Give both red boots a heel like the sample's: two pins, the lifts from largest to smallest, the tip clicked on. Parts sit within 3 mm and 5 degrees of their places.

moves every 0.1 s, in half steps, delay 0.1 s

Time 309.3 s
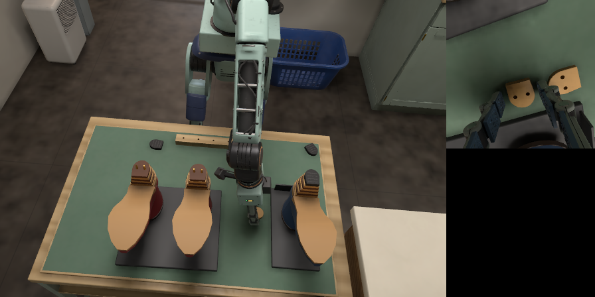C555 R535724353519598498512500599045e522598421

hold
hold
hold
hold
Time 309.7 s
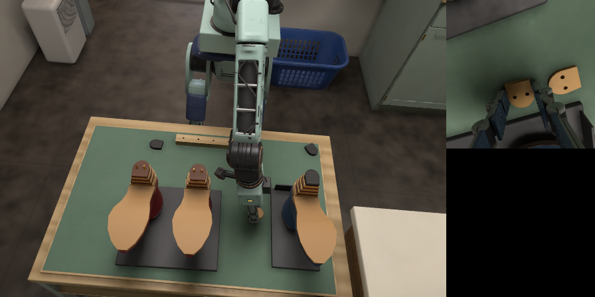C555 R535724353519598498511500599037e522598421

hold
hold
hold
R500492500
R499482498500498500500
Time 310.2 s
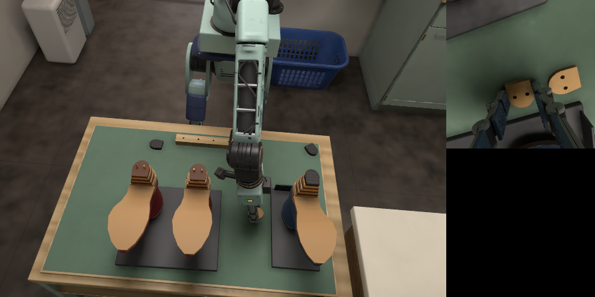C555 R535724353519598498511500599037e522597421

R497462499500494500500
R493440500500490500500
R484414496500476500500
R473400493500460500500
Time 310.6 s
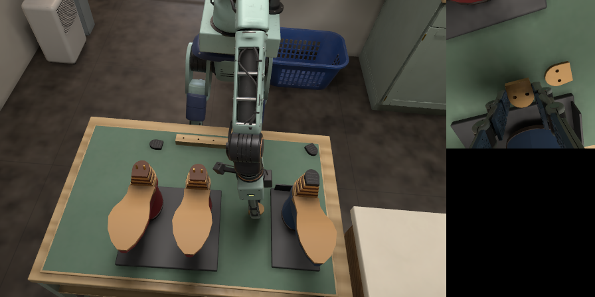C555 R533711353519598499501500600037e521591425

R462390488500446500500
R456388489502438499500
R451390487503432501500
R445394486503426501500
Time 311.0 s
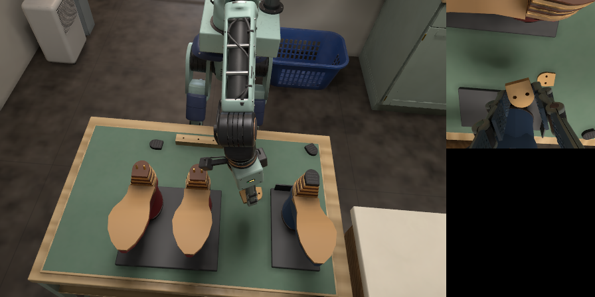C555 R524686350517598508457501590037e514587427

R435402488502420499500
R426412488500414500500
R419434493500414500500
R419456497503420501500
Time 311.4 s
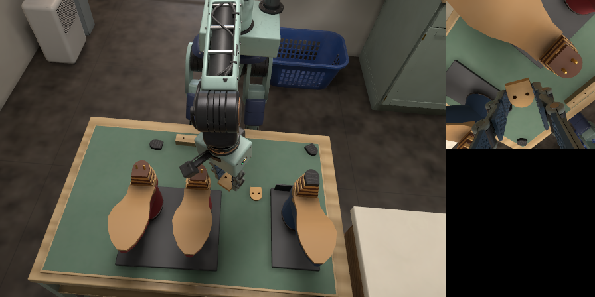C555 R508667348509598516412501547037e508593424

R427480502503432501500
R442498504500448500500
R461506505500464500500
R480510502500482500500
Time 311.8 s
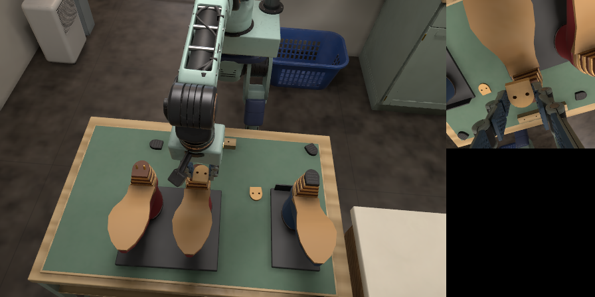C555 R495664349502598519400501507037e505597422

R493508500501492502500
hold
hold
hold
